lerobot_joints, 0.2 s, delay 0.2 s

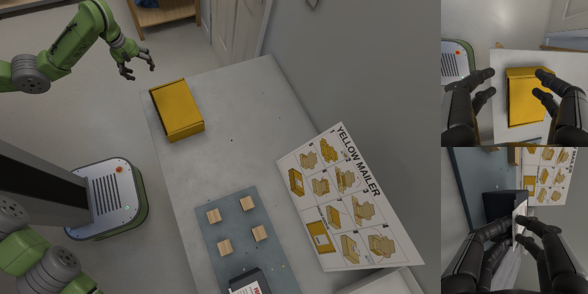R joints 63 30 22 29 93 -75 -69, 565 -666 90, 94 3 -34, 34 2 94, 1, tips 19 -7 146, 18 9 146, -18 8 148, -18 -7 148. L joints 1 -21 82 62 57 -145 -120, 515 208 165, 21 2 -98, 98 6 21, 64, tips 18 40 146, 18 -40 146, -18 -40 147, -18 40 146. Torso joints 691. Base. Camera 586 -469 885, 15 34 -93, 94 -34 3
{"right_j1.pos": 62.5, "right_j2.pos": 30.2, "right_j3.pos": 22.3, "right_j4.pos": 29.3, "right_j5.pos": 92.6, "right_j6.pos": -74.6, "right_j7.pos": -68.9, "right_grip.pos": 0, "right_thumb_x.pos": 18.7, "right_thumb_y.pos": -7.4, "right_thumb_z.pos": 146.4, "right_index_x.pos": 18.4, "right_index_y.pos": 9.1, "right_index_z.pos": 146.5, "right_middle_x.pos": -18.4, "right_middle_y.pos": 7.7, "right_middle_z.pos": 147.8, "right_ring_x.pos": -18.4, "right_ring_y.pos": -7.5, "right_ring_z.pos": 147.6, "left_j1.pos": 1.2, "left_j2.pos": -20.6, "left_j3.pos": 82.2, "left_j4.pos": 62.1, "left_j5.pos": 57.3, "left_j6.pos": -145.2, "left_j7.pos": -119.7, "left_grip.pos": 51, "left_thumb_x.pos": 18.4, "left_thumb_y.pos": 40.4, "left_thumb_z.pos": 146.3, "left_index_x.pos": 18.4, "left_index_y.pos": -39.7, "left_index_z.pos": 146.5, "left_middle_x.pos": -18.4, "left_middle_y.pos": -40.3, "left_middle_z.pos": 146.6, "left_ring_x.pos": -18.4, "left_ring_y.pos": 40.0, "left_ring_z.pos": 146.3, "t1.pos": 690.6, "forward.pos": 0.0, "left.pos": 0.0, "turn_left.pos": 0.0}

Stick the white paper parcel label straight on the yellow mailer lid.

{"right_j1.pos": 62.5, "right_j2.pos": 30.3, "right_j3.pos": 22.1, "right_j4.pos": 29.2, "right_j5.pos": 92.6, "right_j6.pos": -74.5, "right_j7.pos": -69.0, "right_grip.pos": 0, "right_thumb_x.pos": 18.7, "right_thumb_y.pos": 8.9, "right_thumb_z.pos": 137.7, "right_index_x.pos": 18.4, "right_index_y.pos": -14.5, "right_index_z.pos": 133.1, "right_middle_x.pos": -18.4, "right_middle_y.pos": -18.9, "right_middle_z.pos": 131.9, "right_ring_x.pos": -18.4, "right_ring_y.pos": 19.1, "right_ring_z.pos": 132.1, "left_j1.pos": 1.1, "left_j2.pos": -20.5, "left_j3.pos": 82.2, "left_j4.pos": 62.1, "left_j5.pos": 57.3, "left_j6.pos": -145.2, "left_j7.pos": -119.7, "left_grip.pos": 51, "left_thumb_x.pos": 18.1, "left_thumb_y.pos": 39.5, "left_thumb_z.pos": 146.6, "left_index_x.pos": 18.4, "left_index_y.pos": -39.8, "left_index_z.pos": 146.4, "left_middle_x.pos": -18.4, "left_middle_y.pos": -39.9, "left_middle_z.pos": 146.2, "left_ring_x.pos": -18.4, "left_ring_y.pos": 40.1, "left_ring_z.pos": 146.2, "t1.pos": 690.6, "forward.pos": 0.1, "left.pos": 0.1, "turn_left.pos": 0.0}
